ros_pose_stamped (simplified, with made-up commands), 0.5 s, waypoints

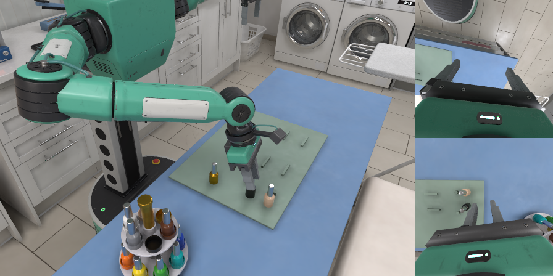R 689 -284 156, 28 4 -96, 15 -99 0, 30. L 338 422 310, 1 0 -100, 0 100 0, 110. Base. Camera 881 -823 721, -41 68 -61, 85 52 1
right_pose: {position: {x: 0.6894, y: -0.2844, z: 0.1559}, orientation: {x: -0.987, y: -0.076, z: -0.143, w: 0.009}}
right_gripper: {position: 0.0303}
left_pose: {position: {x: 0.3382, y: 0.4221, z: 0.3096}, orientation: {x: 0.000, y: 1.000, z: 0.001, w: 0.003}}
left_gripper: {position: 0.1100}
base: {forward: 0.0000, left: 0.0000, turn_left: 0.000}

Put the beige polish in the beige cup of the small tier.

right_pose: {position: {x: 0.7140, y: -0.2080, z: 0.1247}, orientation: {x: -0.981, y: -0.038, z: -0.192, w: 0.008}}
left_pose: {position: {x: 0.3383, y: 0.4225, z: 0.3094}, orientation: {x: -0.001, y: 1.000, z: 0.001, w: -0.001}}
base: {forward: 0.0000, left: 0.0000, turn_left: 0.001}
